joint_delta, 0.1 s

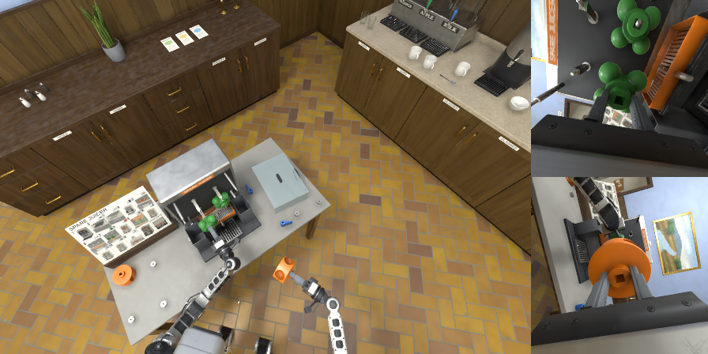R joints 21 59 -21 99 146 -50 -172, 477 -203 299, 36 93 0, 0 0 100, 37. L joints 34 1 -29 86 -68 -82 -22, 598 237 284, 66 75 0, 4 -4 -100, 37. Torso joints 406. Base. Camera 276 -204 1574, 46 17 -87, 25 -97 -6

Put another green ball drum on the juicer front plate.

R498499502500502500498463 L507508507490507511504490 B500500500
